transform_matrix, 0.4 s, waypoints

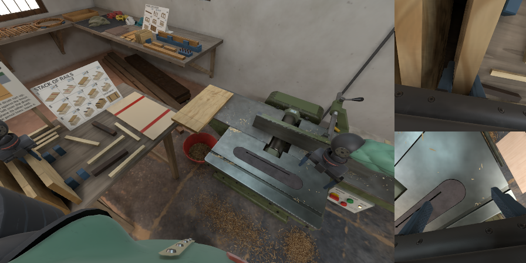R 575 -370 935, 0 0 -100, -70 -71 0, 110. L 296 835 943, -1 -1 -100, 94 -34 0, 22. Base. Head 16 49. Camera 132 25 1582, 63 18 -75, 27 -96 0
right matrix: 0.710 -0.704 0.001 0.575 -0.704 -0.710 -0.003 -0.370 0.002 0.001 -1.000 0.935; gripper: 0.110
left matrix: 0.337 0.941 -0.008 0.296 0.941 -0.337 -0.010 0.835 -0.012 -0.004 -1.000 0.943; gripper: 0.022
base: 0.000 0.000 0.000
head: 0.278 0.851

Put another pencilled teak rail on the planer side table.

right matrix: 0.710 -0.704 0.002 0.574 -0.704 -0.710 -0.001 -0.371 0.002 -0.001 -1.000 0.934
left matrix: 0.337 0.941 -0.005 0.297 0.941 -0.337 -0.003 0.835 -0.005 -0.004 -1.000 1.066; gripper: 0.000
head: 0.275 0.849
